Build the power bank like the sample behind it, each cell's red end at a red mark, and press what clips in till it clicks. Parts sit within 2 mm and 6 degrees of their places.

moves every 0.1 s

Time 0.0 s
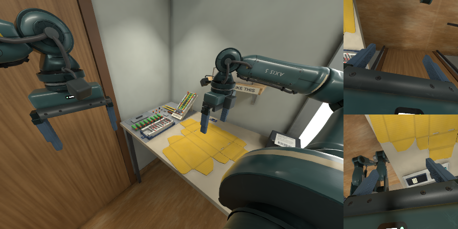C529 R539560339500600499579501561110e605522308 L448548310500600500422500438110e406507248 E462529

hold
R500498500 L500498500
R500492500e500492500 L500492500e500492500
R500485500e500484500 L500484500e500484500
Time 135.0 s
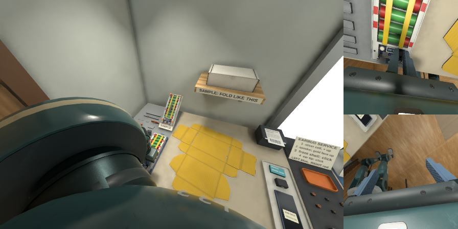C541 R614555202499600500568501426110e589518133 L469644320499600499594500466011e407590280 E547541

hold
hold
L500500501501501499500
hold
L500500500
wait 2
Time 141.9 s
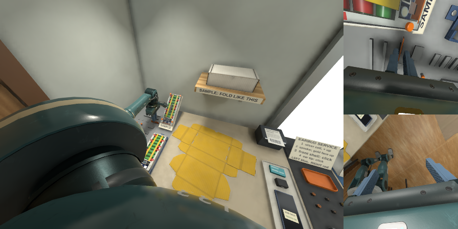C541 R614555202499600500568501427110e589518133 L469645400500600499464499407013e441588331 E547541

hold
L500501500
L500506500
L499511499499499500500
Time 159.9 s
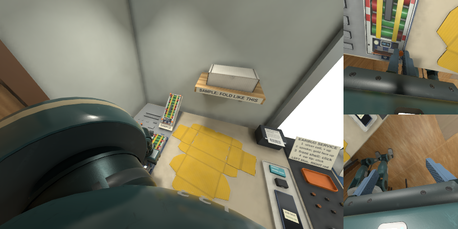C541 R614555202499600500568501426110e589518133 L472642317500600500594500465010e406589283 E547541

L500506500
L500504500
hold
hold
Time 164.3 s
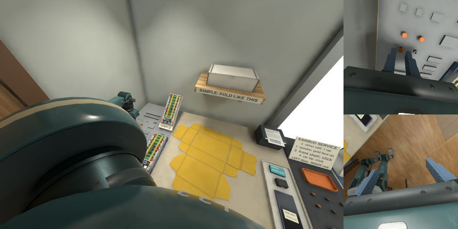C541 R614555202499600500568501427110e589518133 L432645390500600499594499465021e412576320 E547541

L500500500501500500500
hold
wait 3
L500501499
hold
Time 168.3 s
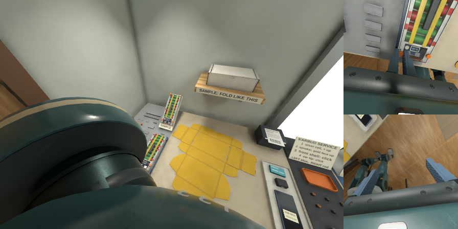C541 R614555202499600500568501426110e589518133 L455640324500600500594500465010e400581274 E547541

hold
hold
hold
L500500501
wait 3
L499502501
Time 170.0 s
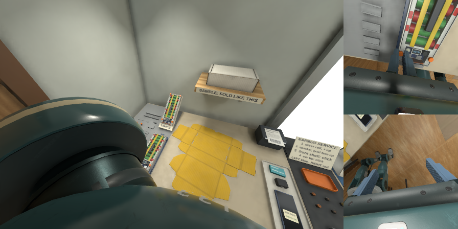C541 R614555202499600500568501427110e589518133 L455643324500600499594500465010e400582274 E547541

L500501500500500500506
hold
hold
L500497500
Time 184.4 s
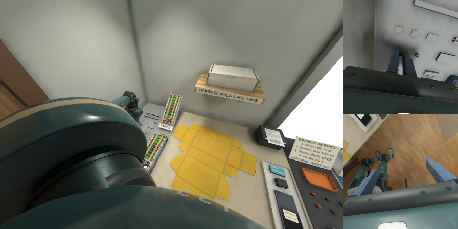C541 R614555202499600500568501427110e589518133 L436650399500600499594500465010e421577328 E547541

L501491500
L506483495
L516476487
L527476478e485496489
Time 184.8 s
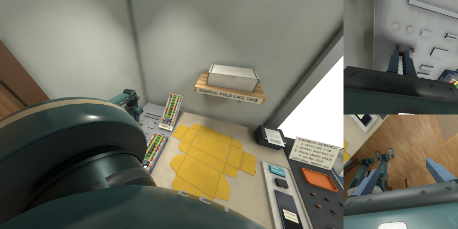C541 R614555202499600500568501427110e589518133 L439644396500600500594500465010e418575326 E547541

L536481471e489502488
L540490467e494506489
L541496466e498508491
L542500466e502510494
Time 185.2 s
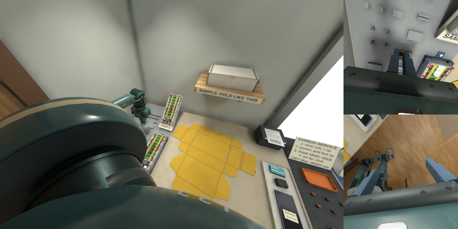C541 R614556202499600500568501426110e589518133 L455638384500600500594500465010e414577321 E547541

L542502467e504512495
L538504470e506512497
L531506475e507511498
L520506484e506508498
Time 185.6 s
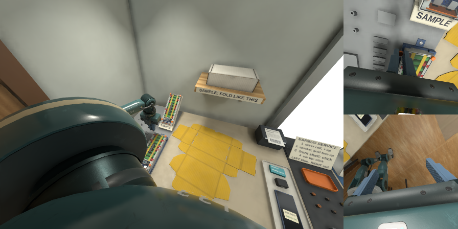C541 R614555202499600500568501427110e589518133 L471639371500600500594500465010e416581320 E547541

L509504492
hold
hold
hold
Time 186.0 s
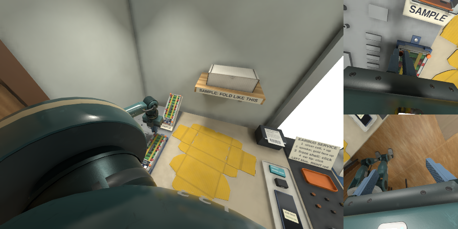C541 R614556202499600500568501426110e589518133 L473640369500600499594500465010e417582319 E547541

L500502501
L500504501
L500506501
L500506501
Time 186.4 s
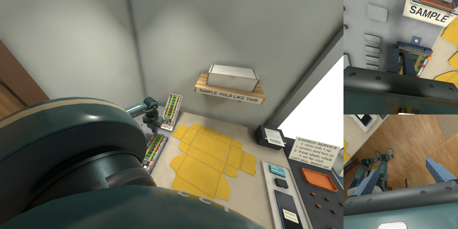C541 R614556202499600500568501427110e589518133 L473642369500600499594500465010e418583319 E547541

L500506500
L500506500
hold
hold
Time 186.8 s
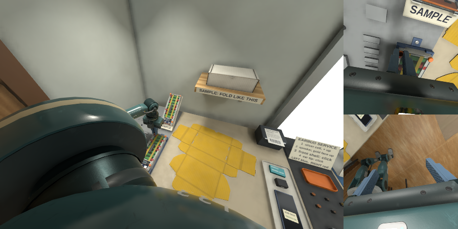C541 R614556202499600500568501427110e589518133 L473644370500600499594500465010e418583319 E547541

L500501500
hold
L500501500500500500510
L500501500500500500506
hold
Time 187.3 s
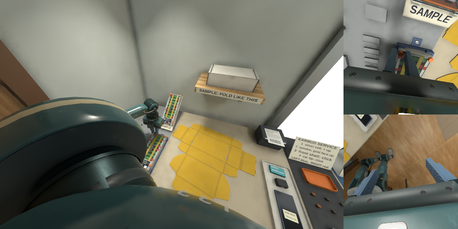C541 R614556202499600500568501427110e589518133 L473644369500600499594500465020e418583319 E547541

hold
L500499500
L500496500
L499493500
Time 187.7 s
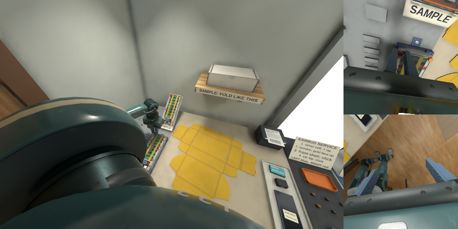C541 R614556202499600500568501427110e589518133 L473643369500600499594500465016e418583319 E547541

L494494502
L489499504
L492507503
L497513501
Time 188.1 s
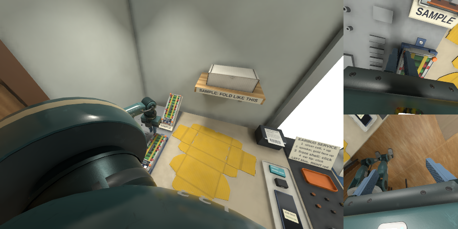C541 R614556202499600500568501427110e589518133 L470643371500600500594500465016e416582319 E547541

L499514499
L499516499
hold
L499515499
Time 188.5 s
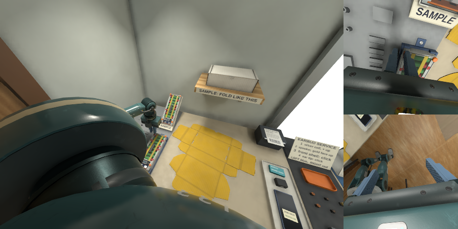C541 R614556202499600501568501426110e589518134 L470643372501600500594499465016e416582320 E547541

L499507499
L499499500
L500497500
hold
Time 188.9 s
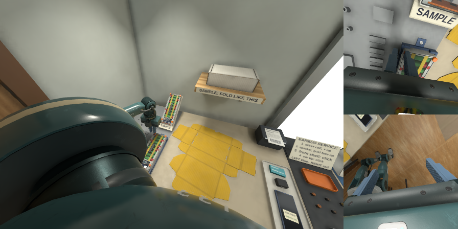C541 R614555202499600500568501427110e589518133 L470642370500600499594499465016e416581319 E547541

hold
hold
L500490499500500500540
L501478497500500500540e497495501
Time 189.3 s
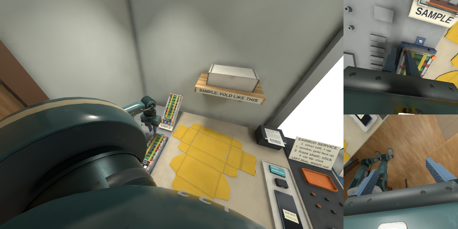C541 R614555202499600500568501426110e589518133 L470639370500600499594500465026e416581319 E547541

L504468491500500500540e495493501
L507465483500500500540e494493500
L510469475500500500540
L512476470499500500540e494492499
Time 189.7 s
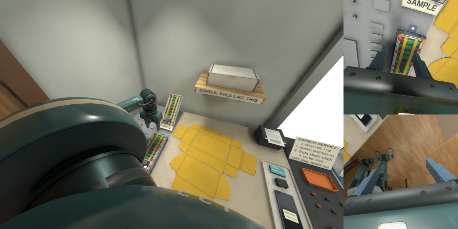C541 R614555202499600500568501427110e589518133 L473626362500600500594500465062e413578319 E547541

L512487471499500500540e493489501
L510495475499500500540e495492501
L506500485500500500535
hold
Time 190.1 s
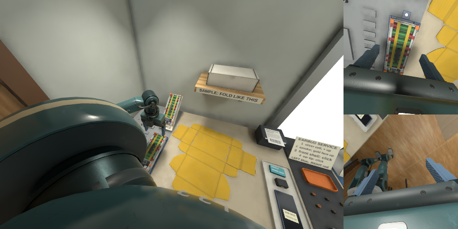C541 R614555202499600500568501427110e589518133 L477623354500600500594500465098e411575319 E547541

hold
hold
hold
hold
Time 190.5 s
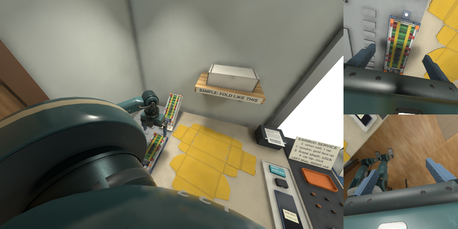C541 R614555202499600500568501426110e589518133 L477623354500600500594500465110e411575319 E547541

hold
hold
hold
hold
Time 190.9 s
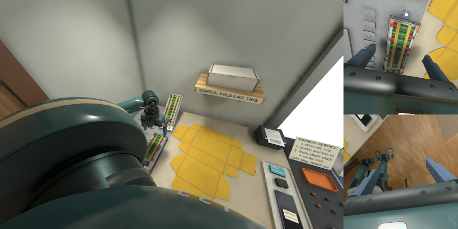C541 R614555202499600500568501426110e589518133 L477623354500600500594500465110e411575319 E547541

hold
hold
hold
hold
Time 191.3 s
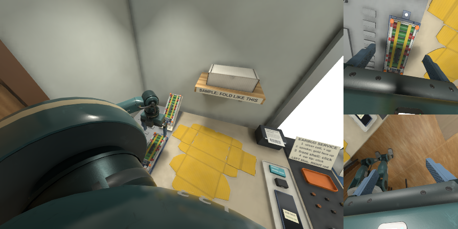C541 R614555202499600500568501427110e589518133 L477623354500600500594500465110e411575319 E547541

done
